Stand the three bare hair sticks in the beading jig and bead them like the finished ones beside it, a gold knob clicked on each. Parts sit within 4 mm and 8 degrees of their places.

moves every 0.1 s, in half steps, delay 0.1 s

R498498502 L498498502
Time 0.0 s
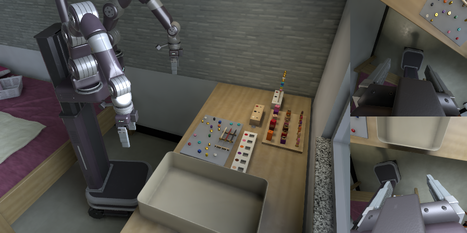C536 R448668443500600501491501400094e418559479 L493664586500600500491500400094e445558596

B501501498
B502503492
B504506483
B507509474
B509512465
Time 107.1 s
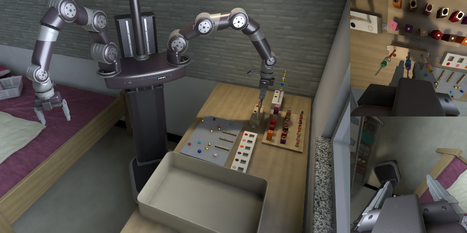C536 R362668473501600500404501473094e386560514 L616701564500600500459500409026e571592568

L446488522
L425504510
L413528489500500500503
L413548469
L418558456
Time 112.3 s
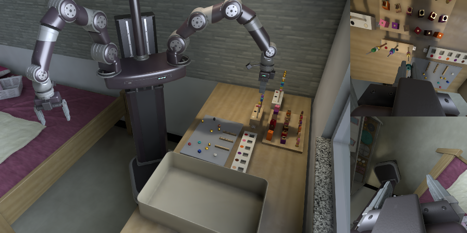C536 R362668473501600500404501473094e386561514 L609683549500600500459500409016e561577560

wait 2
L498510502
L498522502
L498524502
L500518500
L498516500
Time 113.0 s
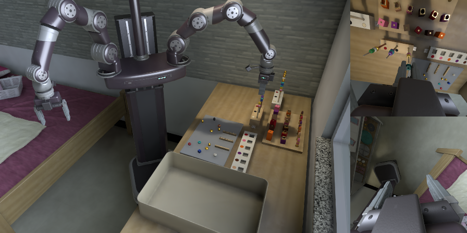C536 R362668473501600500404501473094e386561514 L609687549500600500459500409016e563580560

L498514500
L498508502
hold
hold
hold
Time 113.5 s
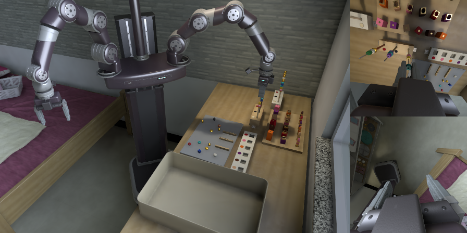C536 R362668473501600500404501473094e386561514 L609690549500600500459500409016e564582559

L498518502
L498540502
L498548502
L500538502500500498514
L500522502
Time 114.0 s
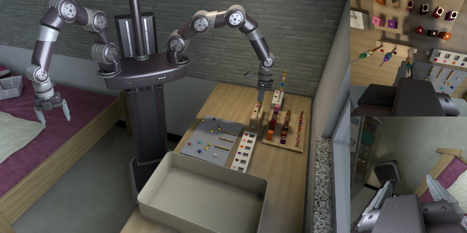C536 R362668473501600500404501473094e386561514 L609698550500600500459500409016e566586559

hold
hold
L492496505
L469490514
L444486522
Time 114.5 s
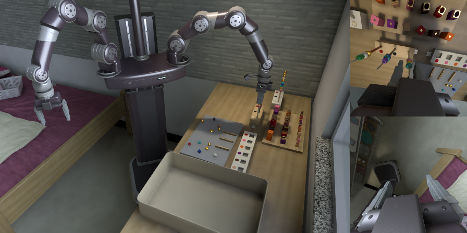C536 R362668473501600500404501473094e386561514 L609699550501600500459501409030e567588559

L418492508
L403504485
L399514464500500502500
L402520453500500502497
L402526449
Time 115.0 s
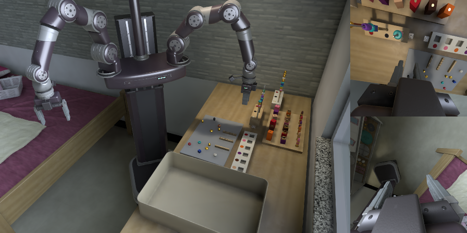C536 R362668473500600500404500473094e386561514 L587700547501600500459501409030e559580556

L402526449
L402524449
L402524449
Re500502500 L402524447e467514430
Re500504500 L404524449e466516422
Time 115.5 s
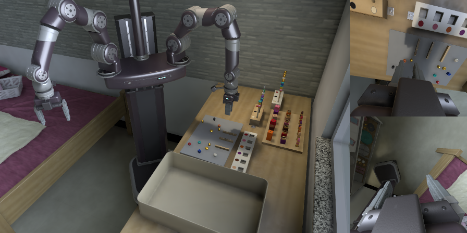C536 R362668473500600500404500473094e386561514 L562707533500600501459501409027e551581542

L404526449e456520419
L402528449e440524422
Re498494496 L404526449e461516461
L404524449
L404526449
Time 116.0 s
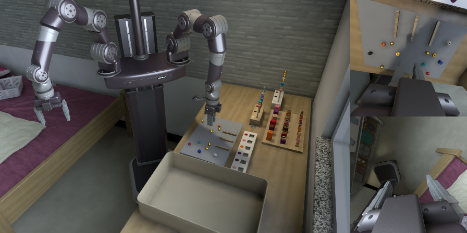C536 R362668472500600500404500473094e386561514 L537714520500600500459500409027e538587523

L404532449
L410540451
L418548454
L435548465
L454540475
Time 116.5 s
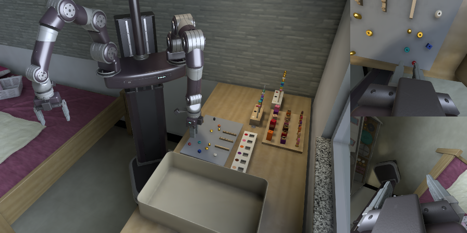C536 R362668472501600500404501473094e386560514 L514724507501600501459501409027e515596509

L477524488
L494508496
hold
hold
hold
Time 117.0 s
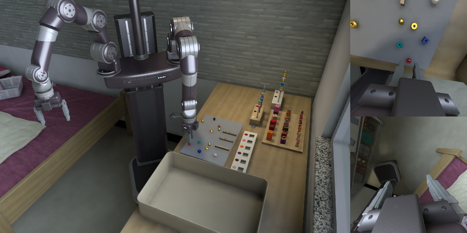C536 R362668472501600500404501473094e386560514 L510728504500600500459500409027e509602506

hold
L502500500
hold
hold
hold
L502516502
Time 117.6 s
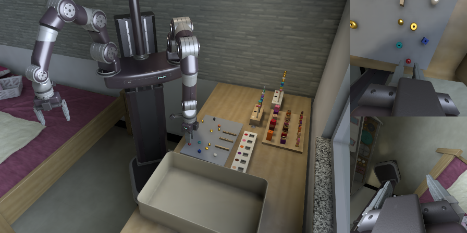C536 R362668472501600500404501473094e386560514 L510728504500600500459500409027e509602506

L502532502
L500538502
L500532502
L500522502
L502512504
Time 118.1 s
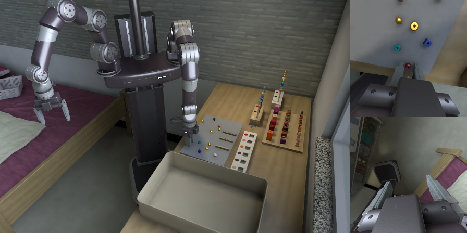C536 R362668472501600500404501473094e386560514 L510735504500600500459500409027e509609505

hold
hold
hold
L500498500500500500473
hold
hold
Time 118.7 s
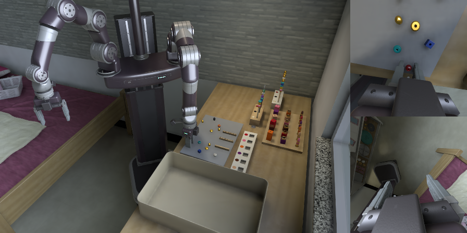C536 R362668472501600500404501473094e386560514 L510737504500600500459500409027e510610504

hold
hold
hold
L502482504
L504452506
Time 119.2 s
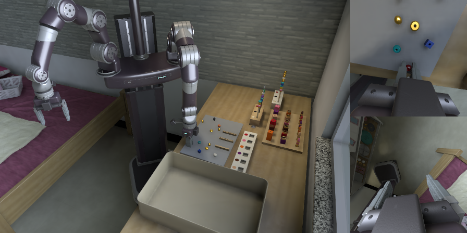C536 R362668472501600500404501473094e386560514 L510737504500600500459500409015e509610504

L521432514
L544426529
L565436543
L580448552
L587456558
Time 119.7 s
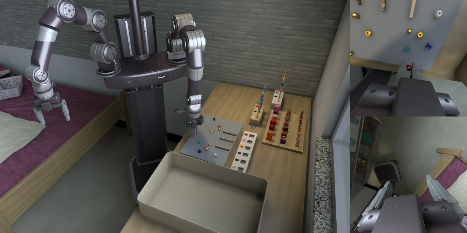C536 R362668472501600500404501473094e386560514 L518722509500600500459500409015e518595510

L587460560
L587460560
L589458559
L589458557
L587460558
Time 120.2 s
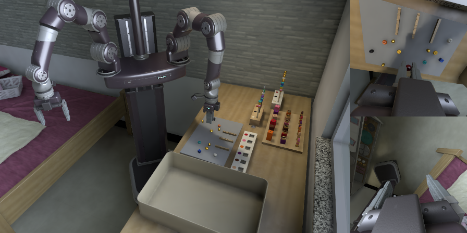C536 R362668472501600500404501473094e386560514 L540711524500600500459500409015e538584527

L587460560
L587460558
L585460558
L589458557
L591458557
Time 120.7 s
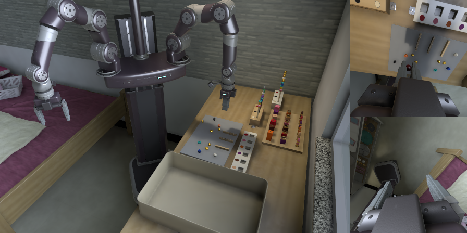C536 R362668473501600500404501473094e386560514 L562701539500600500459500409015e550575546

L593458559
L591458559
L591458559
L589460559
L591462559
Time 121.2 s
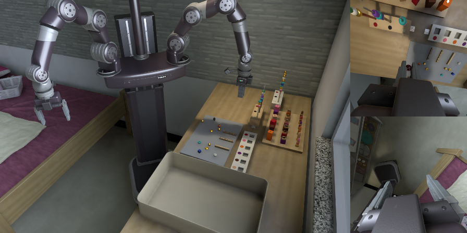C536 R362668473501600500404501473094e386560514 L585690554500600500459500409015e555571561

L591466559
L593476561
L593486561
L595494561
L584500554500500498500
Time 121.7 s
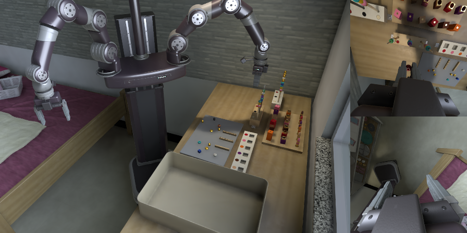C536 R362668473501600500404501473094e386560514 L608683569499600500459500409015e562575571

L563502543
L540500527
L517498513
hold
hold
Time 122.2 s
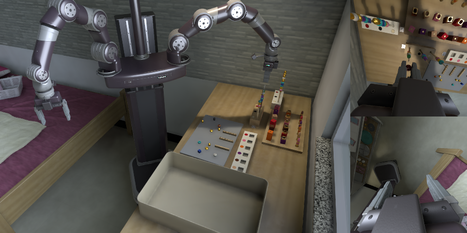C536 R363668473501600500404501473094e386560514 L623683579500600500459500409015e568583577

hold
hold
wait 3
L498510500
L498522500
L498524500
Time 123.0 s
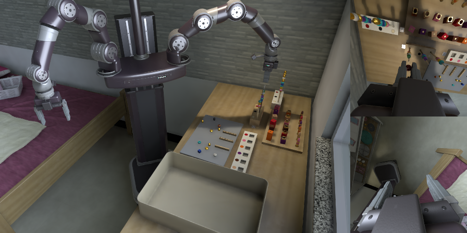C536 R362668473501600500404501473094e386560514 L622684578500600500459500409015e568584577

L500518500
L500516500
L498514500
hold
L498500502
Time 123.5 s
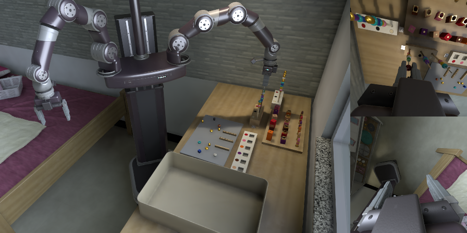C536 R362668473501600500404501473094e386560514 L622690578500600500459500409015e570588577

hold
hold
hold
L498514496
L495528492
L495534492
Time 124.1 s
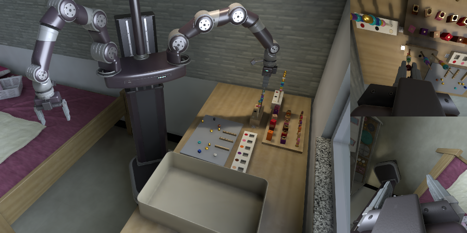C536 R362668473501600500404501473094e386560514 L622692578500600500459500409015e570588576

L496528494500500500514
L496516498
hold
hold
L494496502
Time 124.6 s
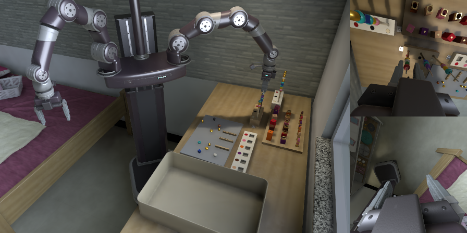C536 R362668473500600500404501473094e386560514 L622697577500600500459500409029e571592576

L473492512
L445488520
L422494506
L410506481
L409520459
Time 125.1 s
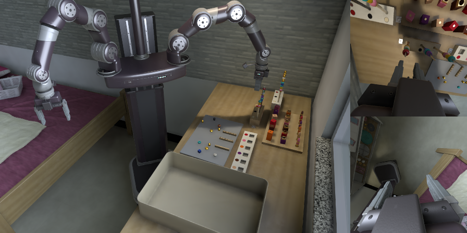C536 R362668473500600500404500473094e386560514 L610696578500600500459500409029e568586577

L410528447
L411532443
L415530442
L415532442
L415532442
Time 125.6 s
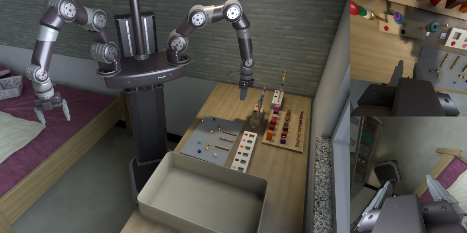C536 R362668473500600500404500473094e386560514 L588704564500600500459501409029e563582568

L413532442
L413532440
L413532442
L413532442
L416532444
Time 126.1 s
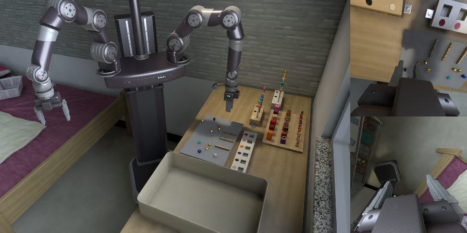C536 R362668473500600500404500473094e386560514 L566713549500600500459500409029e559586553

L419536442
L422544446
L428552451
L443548462
L460538473
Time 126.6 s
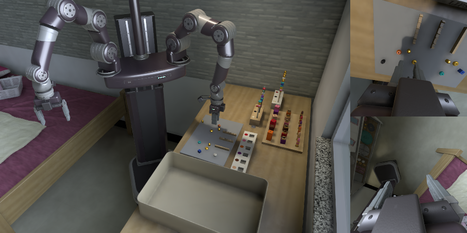C536 R362668472500600500404501473094e386560514 L546724534500600501459501409029e550596533

L481520485
L494506496
hold
hold
hold
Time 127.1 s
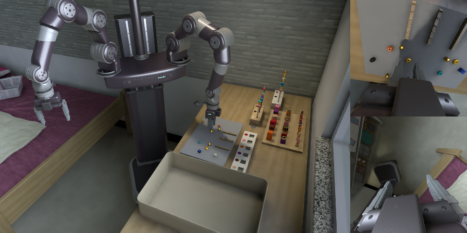C536 R362668473501600500404501473094e386560514 L542728532500600500459500409029e546602527

hold
hold
L502500502
hold
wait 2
L500516502
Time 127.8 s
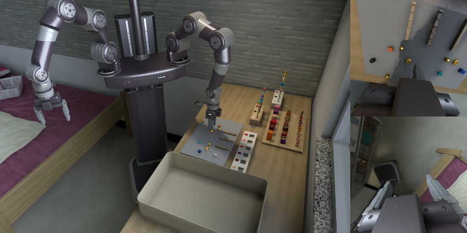C536 R362668472501600500404501473094e386560514 L542728532500600500459500409029e546602527

L500532502
L500538502
L500532500
L500522502
L498510502
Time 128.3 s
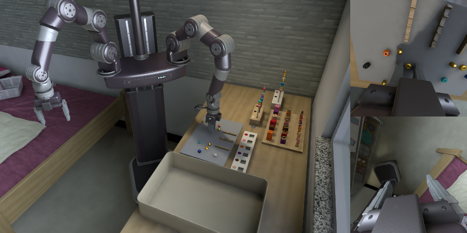C536 R362668472501600500404501473094e386560514 L542736532500600500459500409029e547609526

hold
hold
L500500502500500500471
hold
hold
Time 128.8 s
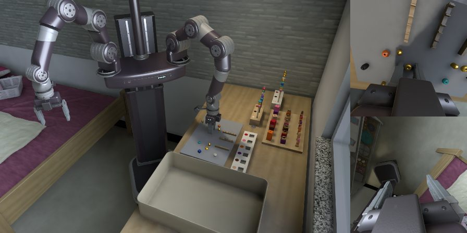C536 R362668472501600500404501473094e386560514 L542737532500600500459500409017e547611526

hold
L500494502
L502468504
L510438505
L529420512
L548416520
